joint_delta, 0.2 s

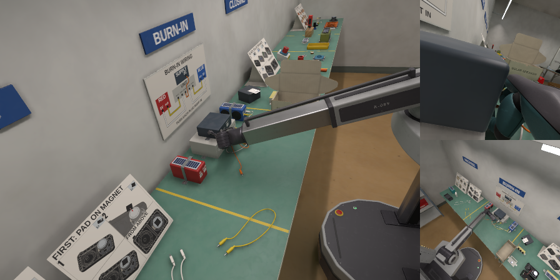R joints -5 73 313 -57 -87 138, 825 -123 33, 28 -42 -87, -44 -85 27, 0, tips 14 38 104, 19 58 103, 7 33 70, -8 29 64, -17 31 56. Torso joints 702. Base. Camera 565 873 785, 29 -76 -58, -96 -25 -15

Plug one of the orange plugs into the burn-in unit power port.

R497504494501495499500t501499500i500500500m500500500r499500500l500500501 B500500500
